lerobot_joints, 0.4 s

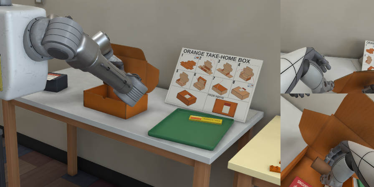R joints 51 16 -53 101 18 -99 68, 652 24 886, -1 -1 -100, 100 -1 -1, 30, tips 14 25 134, 25 72 135, 6 71 135, -11 70 131. L joints 37 52 -29 112 53 -58 78, 707 202 998, 11 -70 -71, -98 -19 3, 33, tips 15 -26 134, 25 -75 135, 7 -76 135, -11 -77 132. Torso joints 694. Base. Camera -713 -1077 1394, 78 54 -31, 57 -82 4
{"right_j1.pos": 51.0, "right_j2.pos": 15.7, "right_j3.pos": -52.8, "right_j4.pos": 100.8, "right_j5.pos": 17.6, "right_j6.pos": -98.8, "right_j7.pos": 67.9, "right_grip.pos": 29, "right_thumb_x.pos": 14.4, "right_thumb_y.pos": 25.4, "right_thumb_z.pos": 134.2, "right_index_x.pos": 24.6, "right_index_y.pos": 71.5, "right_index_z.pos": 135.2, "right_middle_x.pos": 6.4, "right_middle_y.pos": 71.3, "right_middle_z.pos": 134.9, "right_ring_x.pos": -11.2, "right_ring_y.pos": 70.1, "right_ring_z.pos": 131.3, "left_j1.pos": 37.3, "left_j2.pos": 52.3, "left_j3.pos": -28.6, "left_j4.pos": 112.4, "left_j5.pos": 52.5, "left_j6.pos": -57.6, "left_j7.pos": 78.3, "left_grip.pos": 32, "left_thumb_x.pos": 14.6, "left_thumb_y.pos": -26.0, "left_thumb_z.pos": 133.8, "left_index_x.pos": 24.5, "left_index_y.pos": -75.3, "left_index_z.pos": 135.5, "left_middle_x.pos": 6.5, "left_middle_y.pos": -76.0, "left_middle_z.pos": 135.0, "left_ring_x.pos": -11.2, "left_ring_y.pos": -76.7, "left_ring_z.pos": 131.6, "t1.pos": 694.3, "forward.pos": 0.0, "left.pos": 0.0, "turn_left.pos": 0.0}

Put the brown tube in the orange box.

{"right_j1.pos": 48.1, "right_j2.pos": 13.0, "right_j3.pos": -57.5, "right_j4.pos": 94.3, "right_j5.pos": 11.1, "right_j6.pos": -90.5, "right_j7.pos": 70.6, "right_grip.pos": 15, "right_thumb_x.pos": 12.4, "right_thumb_y.pos": 35.4, "right_thumb_z.pos": 132.2, "right_index_x.pos": 23.8, "right_index_y.pos": 66.7, "right_index_z.pos": 133.3, "right_middle_x.pos": 6.4, "right_middle_y.pos": 68.7, "right_middle_z.pos": 134.0, "right_ring_x.pos": -11.2, "right_ring_y.pos": 68.0, "right_ring_z.pos": 130.4, "left_j1.pos": 37.3, "left_j2.pos": 52.3, "left_j3.pos": -28.6, "left_j4.pos": 112.3, "left_j5.pos": 52.5, "left_j6.pos": -57.6, "left_j7.pos": 78.3, "left_grip.pos": 32, "left_thumb_x.pos": 14.3, "left_thumb_y.pos": -25.9, "left_thumb_z.pos": 133.8, "left_index_x.pos": 24.5, "left_index_y.pos": -75.1, "left_index_z.pos": 134.8, "left_middle_x.pos": 6.5, "left_middle_y.pos": -75.4, "left_middle_z.pos": 134.8, "left_ring_x.pos": -11.2, "left_ring_y.pos": -76.7, "left_ring_z.pos": 131.6, "t1.pos": 694.6, "forward.pos": -0.1, "left.pos": 0.0, "turn_left.pos": 0.0}
